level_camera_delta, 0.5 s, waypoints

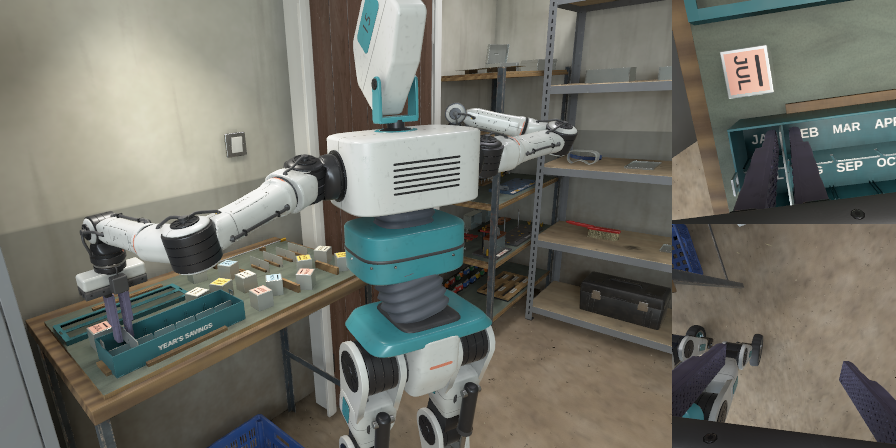R 362 347 1388, 0 100 0, 93 0 37, 128. L -515 507 889, -5 100 4, 69 0 72, 14. Base. Camera 566, -2 29 96, 100 6 0

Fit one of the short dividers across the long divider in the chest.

R500500500 L500501500500500500486 B500500500
